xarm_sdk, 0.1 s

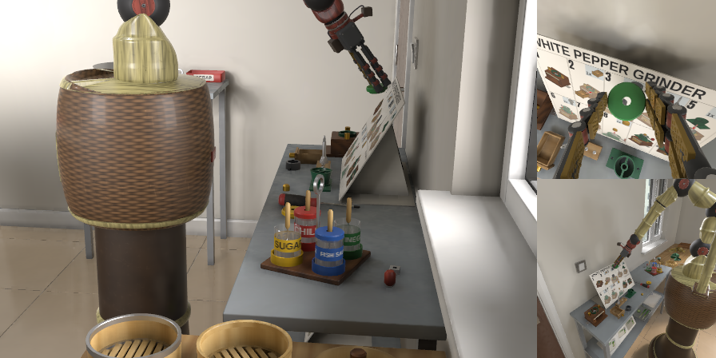R 616 156 289, 56 20 -81, 33 -94 0, 55. Camera 472 -1832 603, -7 96 -29, 100 7 1
arm.set_servo_cartesian([615.8, 155.6, 288.6, 179.9, -36.2, 19.6])
arm.set_gripper_position(356)

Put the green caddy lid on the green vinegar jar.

arm.set_servo_cartesian([607.9, 101.7, 279.4, 179.8, -36.1, 20.4])
arm.set_gripper_position(295)
